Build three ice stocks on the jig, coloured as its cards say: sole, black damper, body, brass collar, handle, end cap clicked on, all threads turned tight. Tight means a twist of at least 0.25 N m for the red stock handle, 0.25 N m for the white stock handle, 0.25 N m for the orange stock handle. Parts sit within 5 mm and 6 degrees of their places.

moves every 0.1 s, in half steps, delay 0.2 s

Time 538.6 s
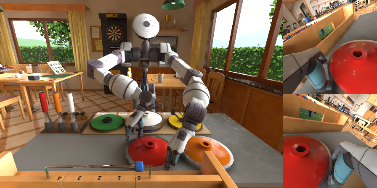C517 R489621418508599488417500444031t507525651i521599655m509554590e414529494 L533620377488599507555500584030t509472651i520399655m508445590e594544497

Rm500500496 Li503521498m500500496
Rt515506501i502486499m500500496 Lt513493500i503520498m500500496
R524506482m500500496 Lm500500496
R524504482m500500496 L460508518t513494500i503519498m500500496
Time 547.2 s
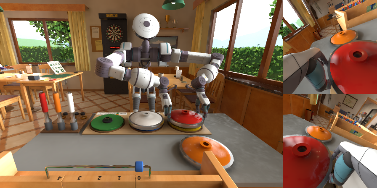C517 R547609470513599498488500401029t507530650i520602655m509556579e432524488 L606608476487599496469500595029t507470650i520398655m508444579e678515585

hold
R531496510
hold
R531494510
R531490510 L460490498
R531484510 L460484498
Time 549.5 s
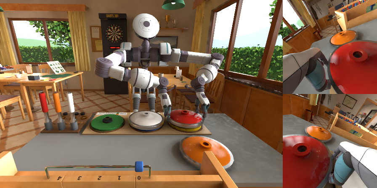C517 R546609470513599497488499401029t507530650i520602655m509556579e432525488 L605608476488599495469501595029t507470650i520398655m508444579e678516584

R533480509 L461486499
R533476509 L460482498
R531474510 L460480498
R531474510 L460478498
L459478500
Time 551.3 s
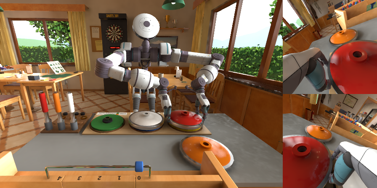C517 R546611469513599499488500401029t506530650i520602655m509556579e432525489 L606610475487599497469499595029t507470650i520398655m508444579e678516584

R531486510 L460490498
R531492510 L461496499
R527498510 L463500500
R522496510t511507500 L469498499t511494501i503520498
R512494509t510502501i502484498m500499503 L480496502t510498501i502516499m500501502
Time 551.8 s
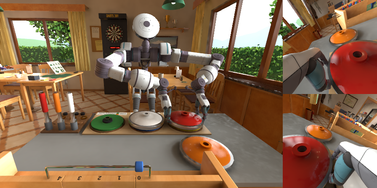C517 R546612469513599499488500401029t506530650i520602655m509556579e432526489 L606612475487599497469499595029t507470650i520398655m508444579e678517583

R502496508t509494502i502492499m500498509 L492498502t509507502i502508500m500501508
R489496504t508488502i501498500m500501510 L506500503t508512502i501502500m500501509
R480496502t509488502i501500500m500499510 L521498504t509512502i501500500m500500508
R475496500t511488502m500500506 L526496506t511512502m500500507
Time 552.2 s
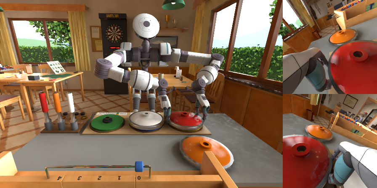C517 R545613470515599498490500401030t510527651i521600655m509554585e429526489 L606612475486599496472500596030t509473651i521400655m508446585e678516585

R477494499t510493501 L525494504t510507501
R486496499t504499500m500500501 L514496501t504501500m500500502
hold
R499500498
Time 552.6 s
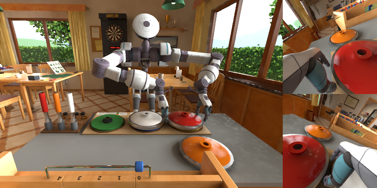C517 R541612470515599498491500400043t523514653i522600655m509555592e424525490 L611612476485599496473500596043t523486653i522400655m508446593e679514588

Rt499501500 Lt499499500
hold
hold
hold
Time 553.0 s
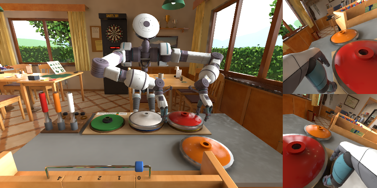C517 R540612470515599498492500400041t521516653i522600655m509554593e424525490 L611612476485599496473500596041t521484653i522400655m508446593e679514588

L500498500
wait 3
R500490500 L502486499500502500500
R499478498 L508474498500506500500
R501460497 L526462492500512500500
R501448497t500502500i500498500 L544464484501514502500t500498500i500502500
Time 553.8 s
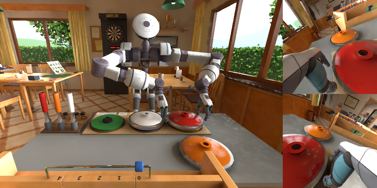C517 R540610469515599498491500400041t521516653i522600655m509554593e424524490 L612609476485599496475500597041t521484653i522400655m508446593e679513590

R500434491t500501500i500499500 L555474459501516502500t500499500i500501500
R497428483t500505500i500496500m500500499 L555488434500516500500t500493500i500507500m500500499
R493426467t500501500i500499500m499500500 L538494405500516500500t500499500i500501500m500499500
R492432454t500501500i500499500 L516494387500514500500t500498500i500502500m500500501e485524417
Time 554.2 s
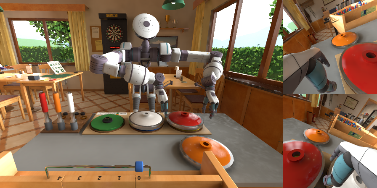C517 R540597468515599498491499400039t522517653i522598655m509554593e422517490 L621604469485599498486500599038t521482653i522402655m508446593e679511591

R489450435500506500500t500506499i500494499m500500499e488460500 L500494378500514500500m500500501
R485472421500510500500t500501500i500499500m501500500 L493492375499516498500
R485496417500516500500t500502500i500498500 L488494378499516498500
R486514414500522500500t500498500i500502500m500500501 L487496383499516498500
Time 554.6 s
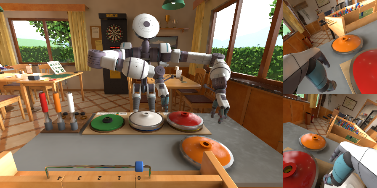C517 R538587456515599498488500401033t521521653i522594654m508554592e420509490 L623602445484599500497499600035t521480653i522404655m508446593e675516572

R491526415500524500500t500499500 L486496382497514499500
R496528415500526500500 L487496381497514499500
R506530418499526498500 L485494380497516499500
R518528418497524499500 L485494380500516500500e434516392
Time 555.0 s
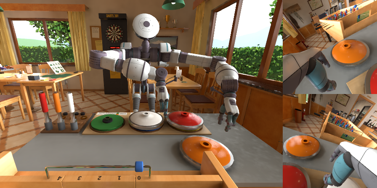C517 R536591438515599497472501404035t521520653i522596654m509554593e425512488 L620601421484599502508500600035t521480653i522404655m508446593e667522552

R535528425497524499500 L486496382500514500500
R550526435498524501500 L487496383499514498500
R556528450498526501500 L487502392499514498500
R555526459497526502500 L489504403497516499500
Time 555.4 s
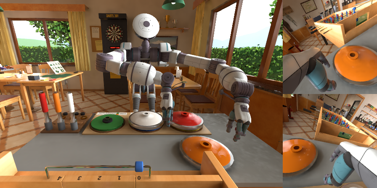C517 R541597422514599494456501410035t521520653i522596654m509554593e439517486 L617600397484599504519499598035t521480653i522404655m508446593e652527530

R542528472497524499500 L492510424496516498500
R527526482497524499500 L494512446498514497500
R512520493497520499500 L498514471499510498500
R506514499498514501500 L499512489499508498500
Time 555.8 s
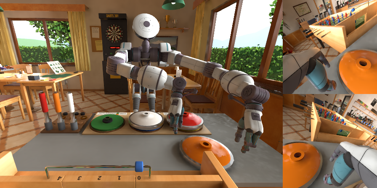C517 R550602415513599492441501419035t521520653i522596654m509554593e455522486 L615602380484599505530500596035t521480653i522404655m508446593e633531513

R503506501498508501500 L502510499
R501502502
hold
hold
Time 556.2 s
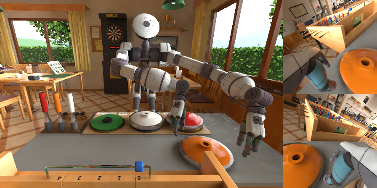C517 R551604415512599490435500424035t521520653i522596654m509554593e459524486 L615604379485599505533500594035t521480653i522404655m508446593e629533511

hold
hold
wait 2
R499510498 L497510499
R500524496 L496522498
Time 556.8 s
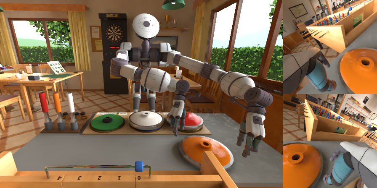C517 R551604415512599490436500424035t521520653i522596654m509554593e459524486 L615604379485599505533500594035t521480653i522404655m508446593e630533511

R500542496 L495540498
R500552496 L496550498e478518490
R500556500 L497556499e476520490
R500552500 L499550498e473520490
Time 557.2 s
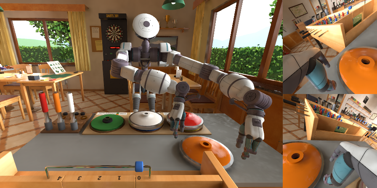C517 R550610415512599490436500424035t521520653i522596654m509554593e460528487 L614609379485599505533500594035t521480653i522404655m508446593e626536510

R498542501 L500542500e477520492
R502530499 L498528501
R505518497 L495518503
R512512493 L488512507
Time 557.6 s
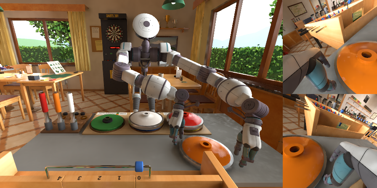C517 R550620415512599490436500423035t521520653i522596654m509554593e462533488 L614619378485599505533500594035t521480653i522404655m508446593e622539508

R520506491 L479508512
R527508487e530518508 L475508517
R531506485e531526510 L472508516
R530506483t506501501i500499500e532526512 L469508518t502499500i500502500
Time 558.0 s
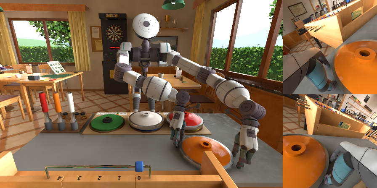C517 R553621413512599490436500423034t518521653i522596654m509554593e466534489 L611620380485599505533500594035t521480653i521404655m508446593e625540511

R531506485t509502501i500498500e534522511 L468508516t506498501i500503500m500500499
R532506487t511508501i501491500m500500497e534520511 L464508514t508495500i501509499m500500497
R530506488t513513500i502484499m500499496e528516509 L462508510502504503500t509492500i502516498m500501496
Rt514513500i502481498m500500496 Lt510491500i503520498m500500496
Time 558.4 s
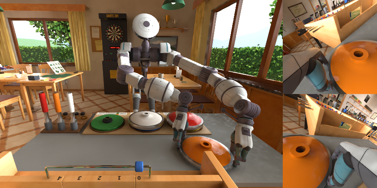C517 R555621411511599491435500424035t508522651i521600654m509554593e470538490 L609620383487599504531501595032t512475652i520400655m508446593e630540514

Ri503481498m500500496 Lt510489499i503523497m500500496
R527508491m500500496 Lt510490499m500500496
Rm500500496 L460508507t510492500i503521498m500500496
R528506493 L458506508i503520498m500500496
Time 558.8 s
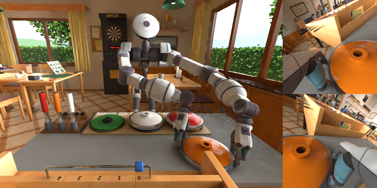C517 R556621411510599491434500425034t506523651i520600654m509554587e471539491 L609620383486599504530501595029t511472652i520399655m509446587e631540514

R530504492m500500496 L457504509t511493500m500500496
R532498491 L457500509t511494500i503519498m500500496
R532494491m500500496 L454494508
R532486491 L454488508t511495500m500499498
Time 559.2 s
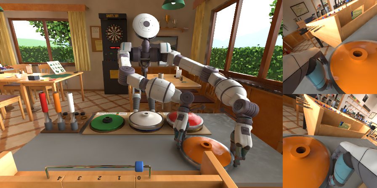C517 R556621411510599491433500425033t506524651i520601654m509554582e471539491 L609620383487599504529500596029t511472652i520399655m509446582e632539515

R530476492m500501498 L454478508
R529464495 L452466509t511494500m500499499
R527450499 L450452510
R519434501 L443444514e511476499
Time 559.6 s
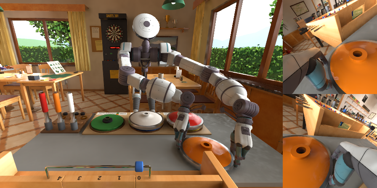C517 R556621410510599491433500426033t505525651i520602655m509555579e471538490 L609619383487599504529500596030t511472652i520398655m509445579e633538515

R506428506495496496500 L430440514500514504500t511493500i503522498
R487430510 L409442515500516504500
R470436512495498496500 L393446517500518504500
R454442512496500498500 L378452521500518504500
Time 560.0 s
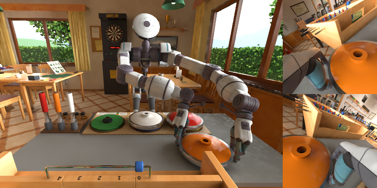C517 R553613411510599491432500426033t505526651i520602655m509555579e464534488 L606611383487599505530499595030t511471652i520398655m509444579e635533515

R447446516498500497500 L370456523500516504500e494484490
R443452516498498497500 L367462525501516506500e488486486
R440454516495498496500 L367464525501518506500e482492485
R440458516495500496500 L365468526500518504500e479496484
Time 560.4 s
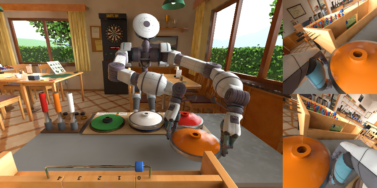C517 R538606415509599490429500429033t505526651i520602655m509555579e447531488 L590605385488599505534499594029t511471652i520398655m509444579e635530514

R440460516498500497500 L365470526500518504500e477494481
R440460516498500497500 L365470526e474494478
R439460514496498498500 L366470528500516504500e471496477
R439460514496498498500 L366470528498518505500e468496477
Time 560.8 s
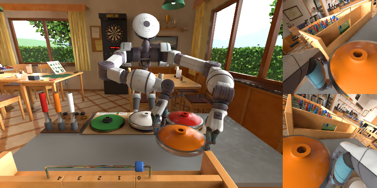C517 R521603420509599490426500432033t505526651i520603655m509555579e430529489 L571601387488599506538499592029t511471652i520398655m509444579e631528511

R439462514496500498500 L364470529498518505500e466496476
R438460512496500498500 L367470529498516505500e465496474
R438462512496498498500 L366470532501516506500e462496473
R438460512496498498500 L368470531501516506500e460496474
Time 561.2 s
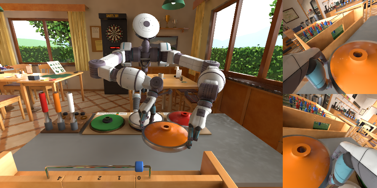C517 R503600424509599490423500436033t506526651i520603655m509555579e414526494 L552598389488599506542499591029t510471652i520398655m509444579e626527507

R438460512496500498500 L366468532500516504500e455496473
R437458510495500496500 L366468532498516505500e452496472
R437460510495500496500 L367468534498516505500e453496474
R438460508495498498500 L367470534498516505500e447500471
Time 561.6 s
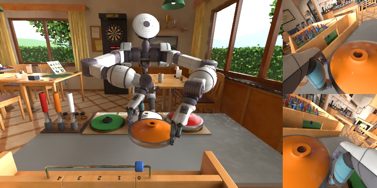C517 R486597429508599490421500439033t506526651i520603655m509555579e399524500 L533595391488599508546499589029t510471652i520398655m509444579e618525502

R439462509495498498500 L367470534500516504500e442498471
R438460508496500498500 L368470536500516504500e440496472
R439462509496500498500 L368470536498516505500e441496474
R438464508495500498500 L369472537498516505500e441498476
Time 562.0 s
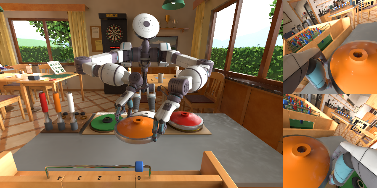C517 R469594433508599489418500442033t506526651i520603655m509555579e385521508 L514593394489599508550499587029t510471651i520398655m509444579e608524496

R436468509494498497500 L368474538501516506500e433498476
R435472507495498496500 L368478538501516506500e429500476
R437478506496500498500 L369486540498516505500e427506477
R441492506495500498500 L371500541498516505500e427512481
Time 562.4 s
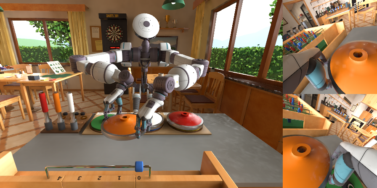C517 R451592437507599489416500446033t506526651i520603655m509555579e372519519 L495591396489599509554498584029t510471651i520398655m509444579e596524492

R452504504495498498500 L381512538498518505500e428518486
R472516500495498498500 L403522536500518504500e440522491
R496516493494500497500 L428524532500516504500
R515508487 L450516529499514507500
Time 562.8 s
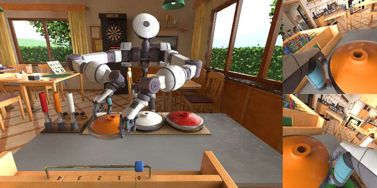C517 R435596442507599489414500450033t506526651i520603655m509555579e364519527 L477594398490599509558499582029t510471651i520398655m509444579e583526489

R523494484495496498500 L460504527499514507500
L463490528
R525476483 L464486530
hold
